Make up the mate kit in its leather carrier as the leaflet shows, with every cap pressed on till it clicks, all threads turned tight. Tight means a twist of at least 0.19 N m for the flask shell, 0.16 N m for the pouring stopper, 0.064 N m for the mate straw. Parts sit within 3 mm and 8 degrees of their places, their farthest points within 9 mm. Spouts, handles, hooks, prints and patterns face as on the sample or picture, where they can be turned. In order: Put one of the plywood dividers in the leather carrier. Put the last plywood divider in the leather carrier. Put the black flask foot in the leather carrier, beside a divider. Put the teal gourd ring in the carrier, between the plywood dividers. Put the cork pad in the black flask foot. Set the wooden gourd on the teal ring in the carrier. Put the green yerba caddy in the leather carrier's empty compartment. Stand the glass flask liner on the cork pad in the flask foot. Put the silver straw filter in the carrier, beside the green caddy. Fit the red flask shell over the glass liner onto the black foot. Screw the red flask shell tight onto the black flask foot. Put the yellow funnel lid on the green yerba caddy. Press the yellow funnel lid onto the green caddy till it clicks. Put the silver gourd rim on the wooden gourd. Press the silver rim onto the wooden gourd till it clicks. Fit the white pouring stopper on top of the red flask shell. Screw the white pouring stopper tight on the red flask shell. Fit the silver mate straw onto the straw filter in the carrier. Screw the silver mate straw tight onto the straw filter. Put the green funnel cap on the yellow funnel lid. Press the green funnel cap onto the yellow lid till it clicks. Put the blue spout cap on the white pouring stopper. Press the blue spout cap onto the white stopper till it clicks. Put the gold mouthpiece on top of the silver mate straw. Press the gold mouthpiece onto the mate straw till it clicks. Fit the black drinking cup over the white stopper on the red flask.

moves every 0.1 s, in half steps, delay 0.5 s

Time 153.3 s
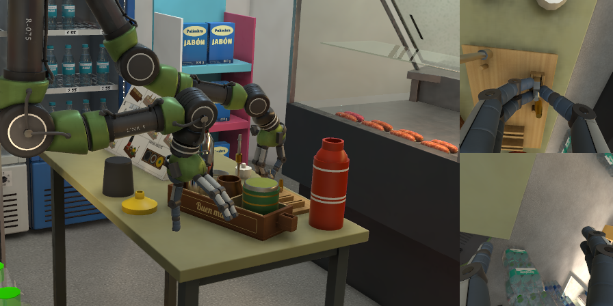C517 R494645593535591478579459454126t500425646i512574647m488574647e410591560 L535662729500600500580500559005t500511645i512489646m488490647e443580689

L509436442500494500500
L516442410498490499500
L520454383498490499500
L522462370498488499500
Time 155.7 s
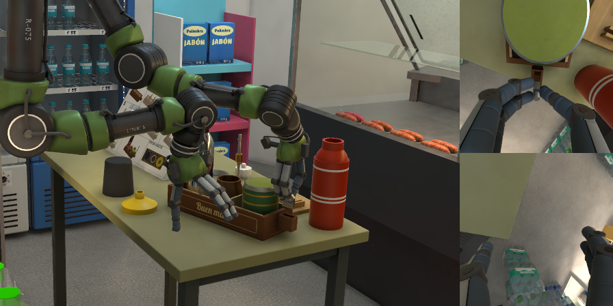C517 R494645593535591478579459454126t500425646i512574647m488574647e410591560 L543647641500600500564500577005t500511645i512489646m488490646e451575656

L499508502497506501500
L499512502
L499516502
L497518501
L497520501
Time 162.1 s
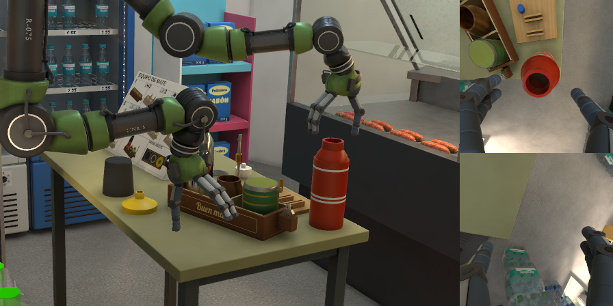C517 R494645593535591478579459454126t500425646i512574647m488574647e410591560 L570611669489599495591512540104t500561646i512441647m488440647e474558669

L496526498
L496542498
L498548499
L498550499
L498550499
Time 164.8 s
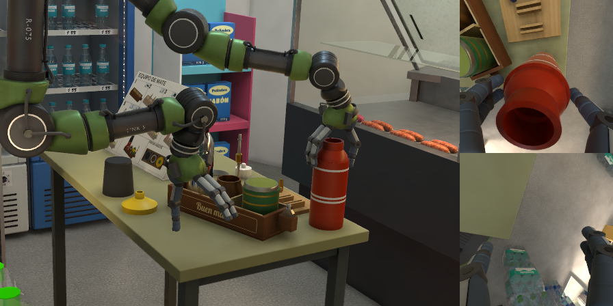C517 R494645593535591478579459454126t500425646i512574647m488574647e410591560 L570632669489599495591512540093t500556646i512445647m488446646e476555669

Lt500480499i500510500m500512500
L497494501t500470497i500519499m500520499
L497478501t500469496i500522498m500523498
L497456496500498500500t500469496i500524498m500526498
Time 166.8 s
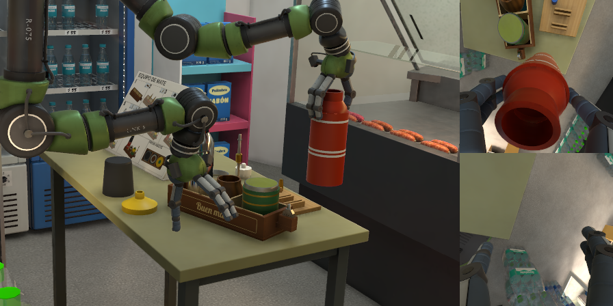C517 R494645593535591478579459454126t500425646i512574647m488574647e410591560 L565598655491599492575512565081t500549645i512451647m488451646e472558661

R498438499e504446502 L496436500e503440499
R497438501e504446502 L496436500e504440500
R497446501e504446502 L498446499e503442499
R497464501e504454502 L498462499e503452499
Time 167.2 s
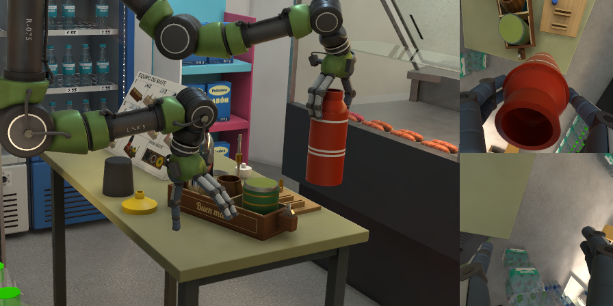C517 R494645593535591478579459454126t500425646i512574647m488574647e410590560 L564597655491599492575513565081t500549645i512451647m488451646e473558661

hold
hold
hold
hold
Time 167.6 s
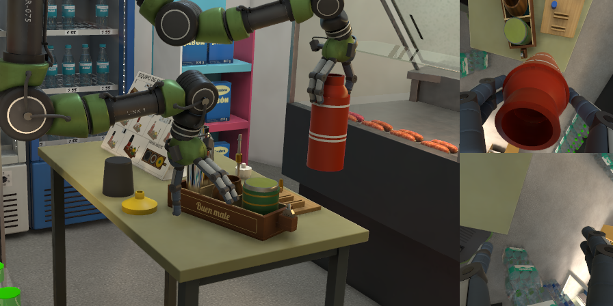C517 R494635593535591478579459454126t500425646i512574647m488574647e410581560 L564587655491599492575512565081t500549645i512451647m488451646e473549661

hold
B499502500
B494508500
B487518500
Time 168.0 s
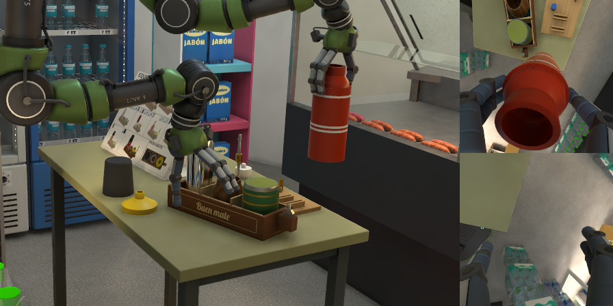C517 R493631593535591478579459454126t500425646i512574647m488574647e410576560 L565583654491599492575512565081t500549645i512451647m488451646e472543661

B480528500
B474537500
R491494509 B469544500
B465550500
B463554499
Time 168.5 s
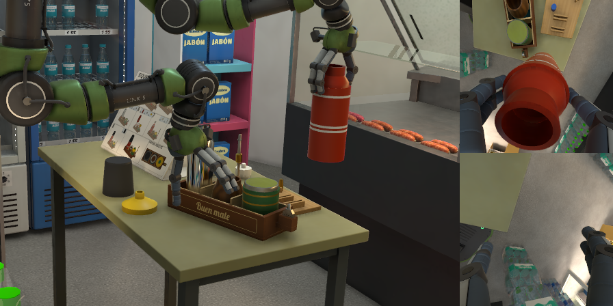C517 R493631594535591479579459454126t500425646i512574647m488574647e409576561 L564583655490599492575512565081t500549645i512451647m488451646e472543662

B461556499
B461555500
B462553500
B465550500
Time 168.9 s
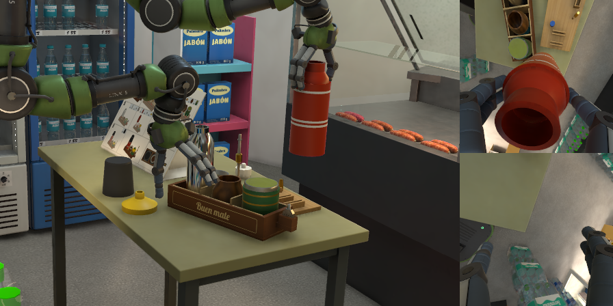C517 R480631607535591479579459454126t500425646i512574647m488574647e396576573 L551583668491599492575512565081t500549645i512451647m488451646e459544675

B468545500
B472539500
B478531500
B485521500
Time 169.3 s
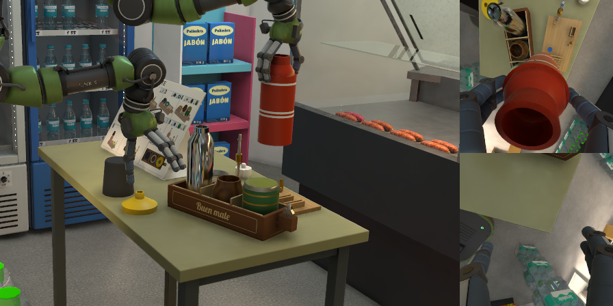C517 R461631627535591478579459454126t500425646i512574647m488574647e377576594 L532583688491599492575512564081t500549645i512451647m488451646e440543695

B492511500
hold
hold
hold
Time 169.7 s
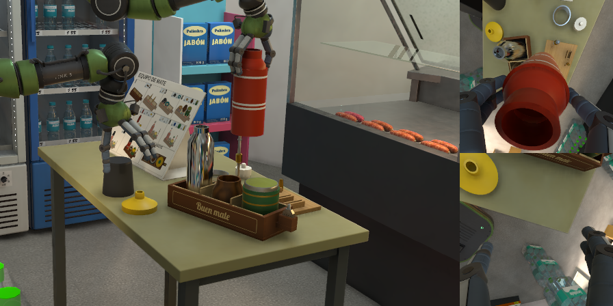C517 R444630645535591478579458454126t500425646i512574647m488574647e361576611 L515583706491599491575512564081t500549645i512451647m488451646e424543712

hold
hold
hold
hold
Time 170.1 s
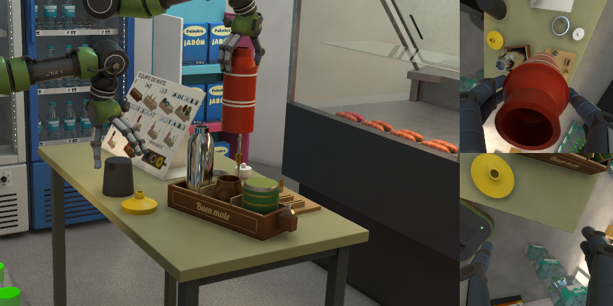C517 R439630650535591478579458454126t500425646i512574647m488574647e356576616 L510583711491599491575513564081t500549645i512451647m488451646e419543717

hold
hold
hold
hold
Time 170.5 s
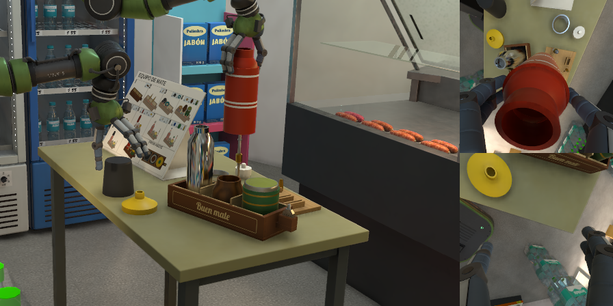C517 R440631649535591478579459454126t500425646i512574647m488574647e356576616 L511583710491599492575512565081t500549645i512451647m488451646e419543717

hold
L488480496
L478462489500502500500
L456444472
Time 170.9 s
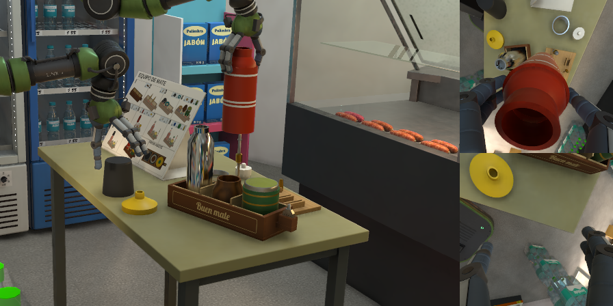C517 R440630649535591478579459454126t500425646i512574647m488574647e356576616 L511583711491599492575512564081t500549645i512451647m488451646e419543717

L433438451
L414444431
L407454416
L413474415
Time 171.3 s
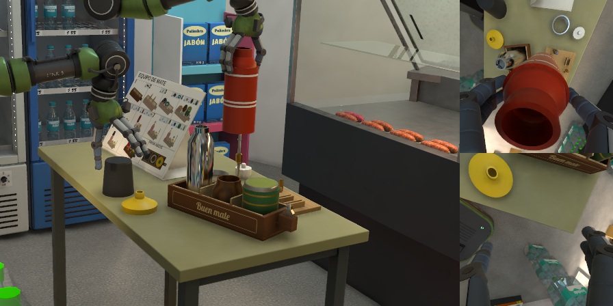C517 R440631649535591478579459454126t500425646i512574647m488574647e356576616 L511583710491599492575513565081t500549645i512451647m488451646e419543717

L425494423500498500500
L445512444
L466520465
L483516485499498502500
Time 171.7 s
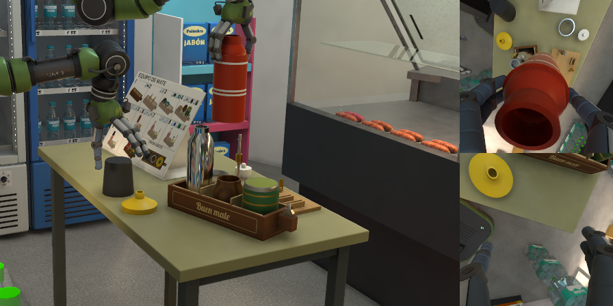C517 R440631649535591478579459454126t500425646i512574647m488574647e356576616 L502573703491599492576512564081t500549645i512451647m488451646e414547714

hold
L496500500
hold
hold
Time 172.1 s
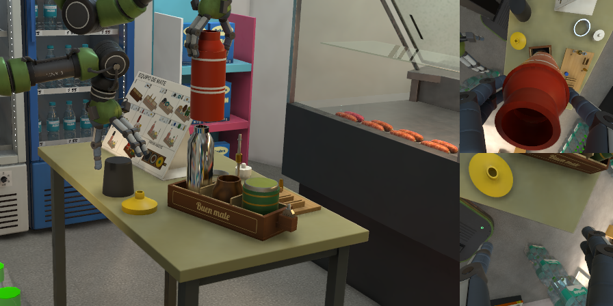C517 R440630649535591478579459454126t500425646i512574647m488574647e356576616 L489571690492599492576512564081t500549645i512451647m488451646e407553708

hold
hold
L496498503
hold
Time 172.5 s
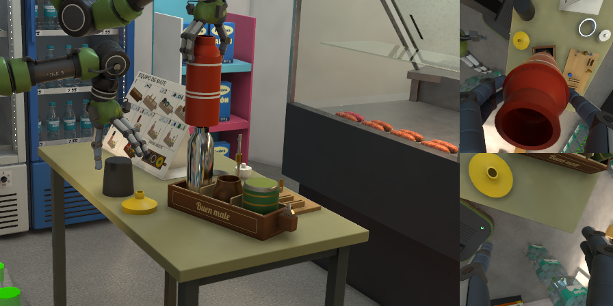C517 R440631649535591478579459454126t500425646i512574647m488574647e356576616 L487574688491599492575512565081t500549645i512451647m488451646e405554708

hold
L496516503
L499536502501500498500
L499560502
L499574502
L497582501
L496588503
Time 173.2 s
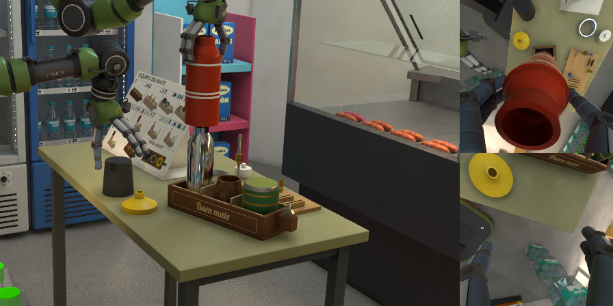C517 R440631649535591478579459454126t500425646i512574647m488574647e356576616 L487574688491599492575512565081t500549645i512451647m488451646e405554708

L496588503
L497586501
L497586501
L497586501
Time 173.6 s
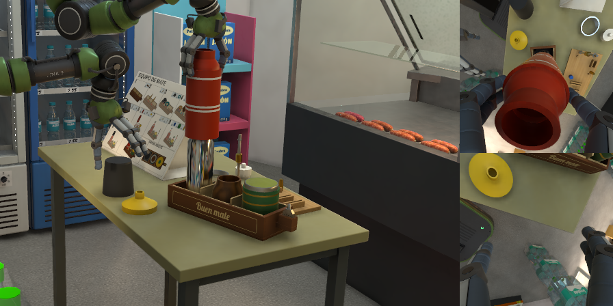C517 R440630649535591478579459454126t500425646i512574647m488574647e356576616 L487584688491599492575512565081t500549645i512451647m488451646e403556709

L497586501
L496580503
L497564501
L497548501
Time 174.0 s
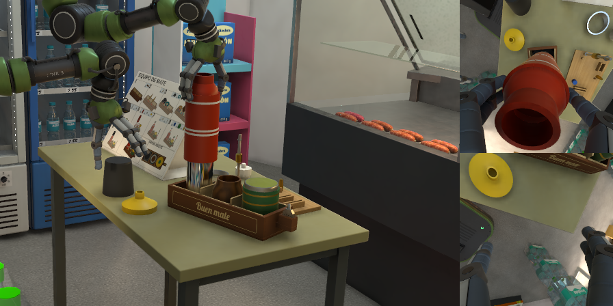C517 R440630649535591478579459454126t500425646i512574647m488574647e356576616 L487600688491599492575512565081t500549645i512451647m488451646e399559710

L497526501
hold
L497500501
hold
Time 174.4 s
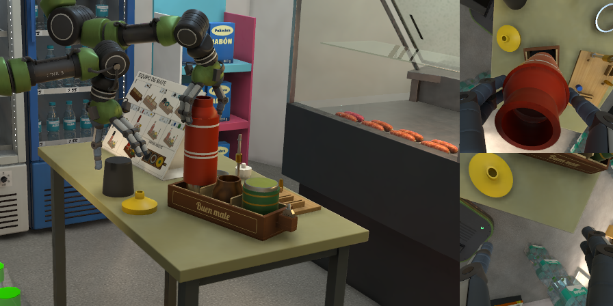C517 R440631649535591478579459454126t500425646i512574647m488574647e356576616 L487614688491599492575512565081t500549645i512451647m488451646e397560711

hold
L497502501
L498508499
L498512499
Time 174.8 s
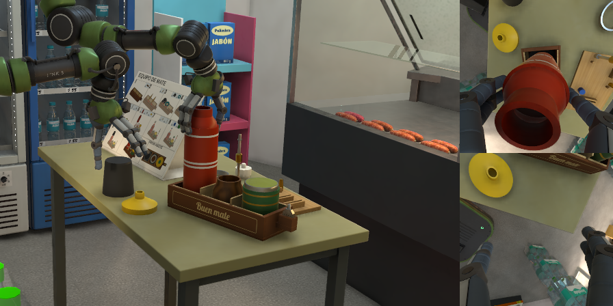C517 R440630649535591478579459454126t500425646i512574647m488574647e356576616 L487620688491599492575512565081t500549645i512451647m488451646e397560711

L498514499
L497518501
L497524501
L497522501
L497516501
L497508501
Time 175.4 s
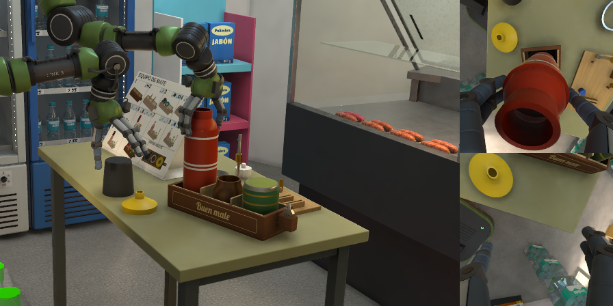C517 R440631649535591478579459454126t500425646i512574647m488574647e356576616 L487621688491599492575512565081t500549645i512451647m488451646e397560711

hold
hold
hold
L497504501500518500500
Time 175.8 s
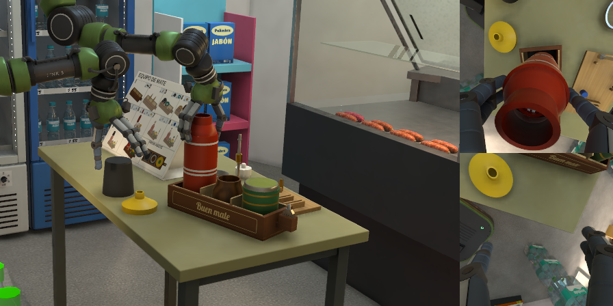C517 R440631649535591478579459454126t500425646i512574647m488574647e356576616 L487625688491599492575512565081t500549645i512451647m488451646e397560711

L497504501500536500500
L497504501500562500500
L498502499500578500500
L496500498500590500500
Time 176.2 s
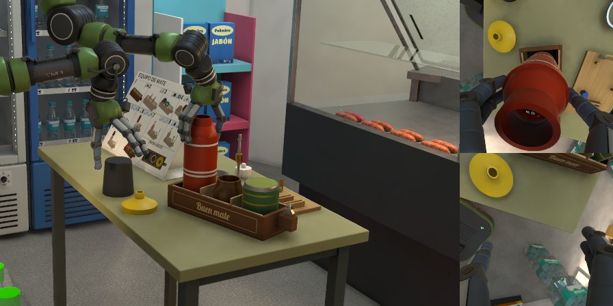C517 R440630649535591478579459454126t500425646i512574647m488574647e356576616 L487625688492599492575512565081t500549645i512451647m488451646e398560711

L496500498500592500500
L496500498498578499500
L496498498498560499500
L496498500498534499500
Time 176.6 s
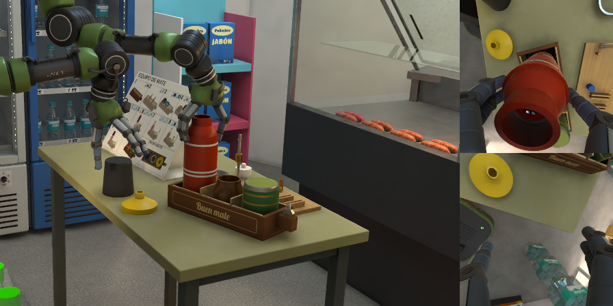C517 R440630649535591478579459454126t500425646i512574647m488574647e356576616 L487626688490599494588512546081t500549645i512451647m488451646e396561712

hold
L497498501500504500500
hold
hold
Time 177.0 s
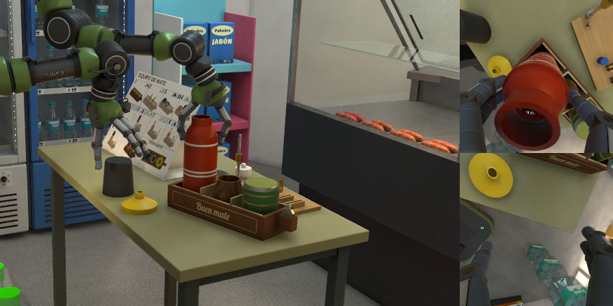C517 R440631649535591478579459454126t500425646i512574647m488574647e356576616 L487626688488599500599512498081t500549645i512451647m488451646e394563714

L497500501t500484500i500512500m500513500
Lt500501500i500500501m500500501
Lt500501500i500499500m500499500
Lt500502500i500497500m500498500
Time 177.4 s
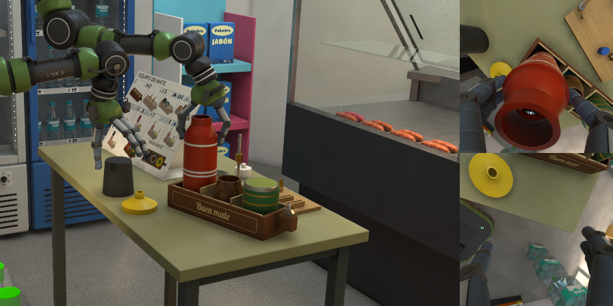C517 R440630649535591478579459454126t500425646i512574647m488574647e356576616 L487626688488599501599512488081t500549645i512451647m488451646e393563715

Lt500503500i500496500m500496500
Lt500507500i500493500m500493500
Lt500508500i500494500
Lt500505500
Lt500501500
hold
L497498501500488500500
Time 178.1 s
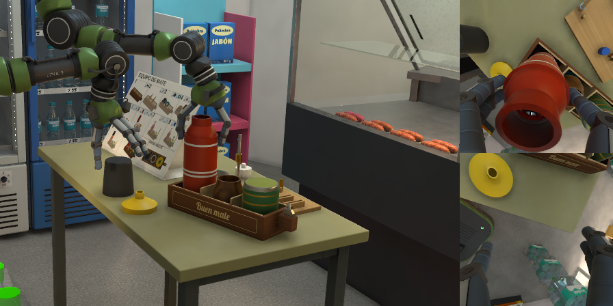C517 R440631649535591478579459454126t500425646i512574647m488574647e356576616 L487626688488599501599512488089t500554645i512447647m488447647e394563715

L497498501500464500500
L497498501500432500500
L496498503500400500500
L496498503500380500500
L496498503500370500500
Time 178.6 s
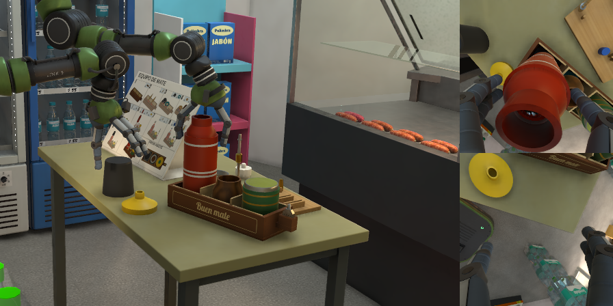C517 R440630649535591478579459454126t500425646i512574647m488574647e356576616 L487626688488599501599512488100t500559645i512443647m488443647e394563715

L497498501500366500500
L497498501502364501500
L497498501502364501500
L497498501502366501500
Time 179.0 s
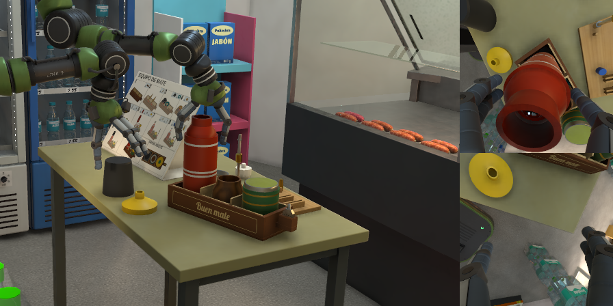C517 R440630649535591478579459454126t500425646i512574647m488574647e356576616 L487626688488599496595513529100t500559645i512443647m488443647e394563714

L497498501502366501500
L496496500502366501500
L496496500502366501500
L496496500500366500500
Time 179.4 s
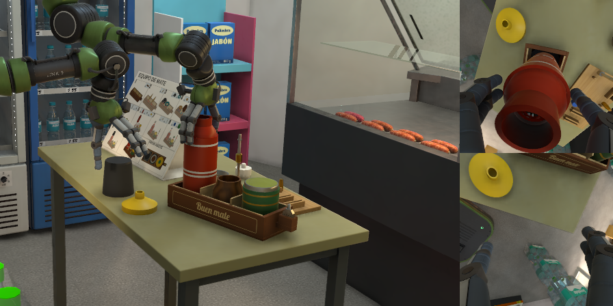C517 R440630649535591478579459454126t500425646i512574647m488574647e356576616 L486626688494599488546513588100t500559645i512443647m488443647e400558710

L497496501500366500500
L497496501500364500500
L497498501499364502500
L496498500499366502500
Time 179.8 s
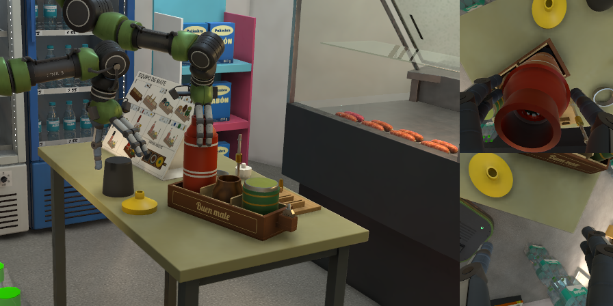C517 R440631649535591478579459454126t500425646i512574647m488574647e356576616 L486626688504599488470512594100t500559645i512443647m488443647e409550707

L497498501499366502500
L497496501499366502500
L497496501500364500500
L496498500500364500500
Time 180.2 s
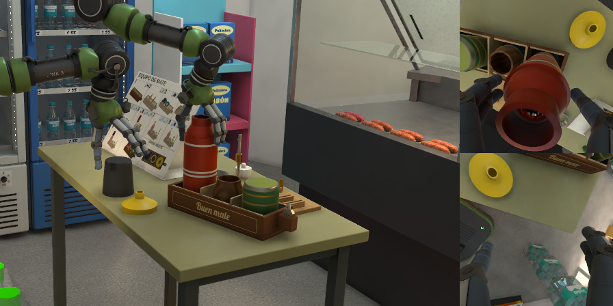C517 R440631649535591478579459454126t500425646i512574647m488574647e356576616 L487625687512599495411513544100t500559645i512443647m488443647e416544707

L496498498498366499500
L497498501498366499500
L497498501498366499500
L497498501498366499500
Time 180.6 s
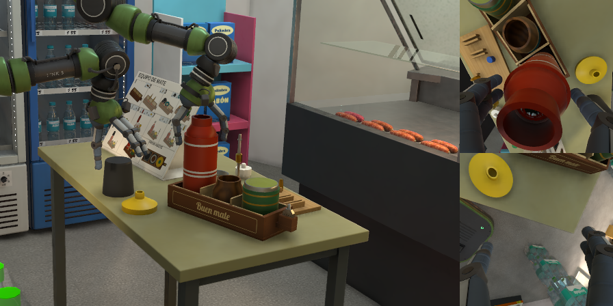C517 R440631649535591478579459454126t500425646i512574647m488574647e356576616 L487625687511599505406512468100t500559645i512443647m488443647e416544711

L498498499498366499500
L500498500498366499500
L500498500500366500500
L499498502500366500500
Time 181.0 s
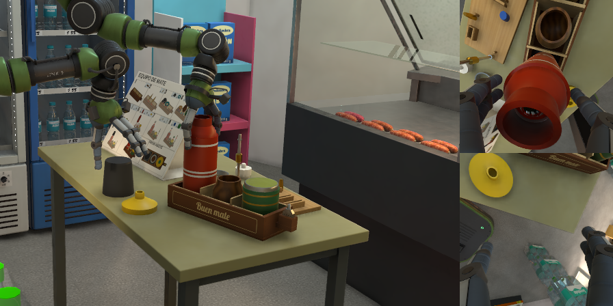C517 R440630649535591478579459454126t500425646i512574647m488574647e356576616 L487625687505599512457513410100t500559645i512443647m488443647e409552715

L500498500498378499500
L498498499499402497500
L498498499499434497500
hold
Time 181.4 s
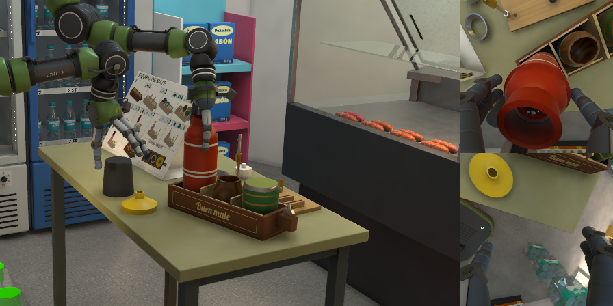C517 R440630649535591478579459454126t500425646i512574647m488574647e356576616 L487625687495599512534513407100t500559645i512443647m488443647e400560717

L497498501500486500500
hold
hold
hold
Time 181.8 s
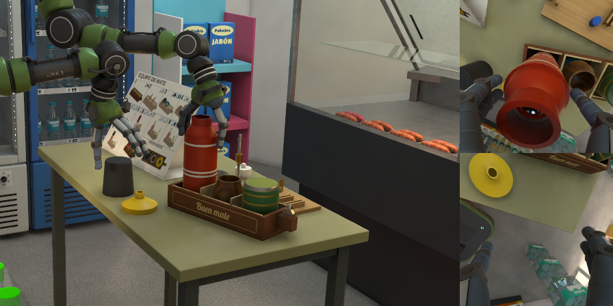C517 R440630649535591478579459454126t500425646i512574647m488574647e356576616 L487625687489599506585512449100t500559645i512443647m488443647e395563716

L497500501t500495500i500503500m500504500
Lt500494500i500504500m500505500
Lt500494500i500504500m500505500
Lt500494500i500504500m500505500
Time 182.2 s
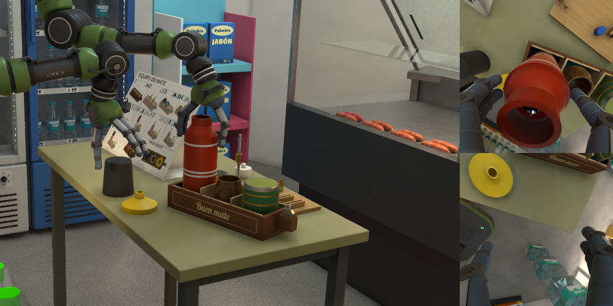C517 R440631649535591478579459454126t500425646i512574647m488574647e356576616 L487625687489599505590512458100t500559645i512443647m488443647e394563716

Lt500494500i500504500m500505500
Lt500499500i500504500m500505500
Li500504500m500501500
Li500504500
Li500504500
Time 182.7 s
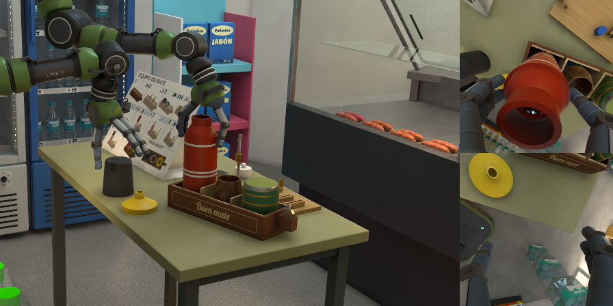C517 R440630649535591478579459454126t500425646i512574647m488574647e356576616 L487625687489599505590512458088t500553645i512447647m488448647e394563716

L498500499500504500500t500488500i500506500m500508500
L498500499500524500500t500476499i500514500m500517500
L498498499500550500500t500468496i500522498m500523498
L496500500500586500500i500523498m500523498
L496500500500612500500t500469496i500524498m500525498
L493500501500628500500
L493500501500634500500
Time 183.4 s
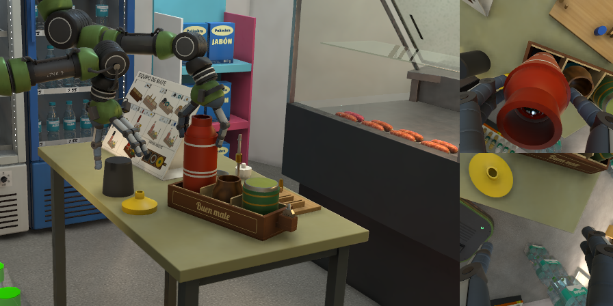C517 R440630649535591478579459454126t500425646i512574647m488574647e356576616 L487625687489599505590512457084t500552645i512451647m488451646e394563716

L495500502500634500500
L495500502500634500500
L495500502499634502500
L495500502501636503500
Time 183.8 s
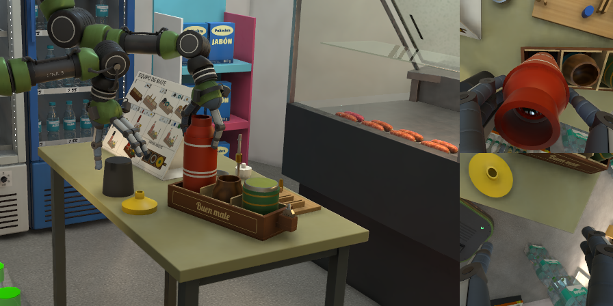C517 R440631649535591478579459454126t500425646i512574647m488574647e356576616 L487626687491599509571513431081t500549645i512451647m488451646e396562717

L496500504502636501500
L496500504502636501500
L496500504502634501500
L497500505502634501500
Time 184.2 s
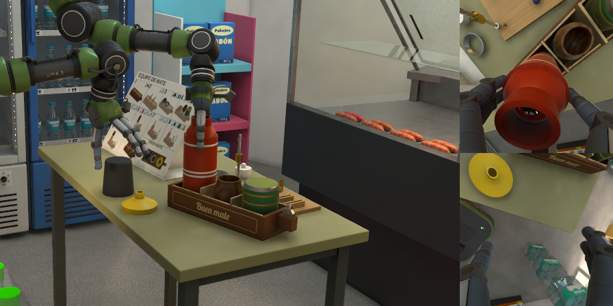C517 R440630649535591478579459454126t500425646i512574647m488574647e356576616 L487626687502599512493512401081t500549645i512452647m488451646e403558717

L497500505502634501500
L497500505503636499500
L499500506501636498500
L500500504501636498500
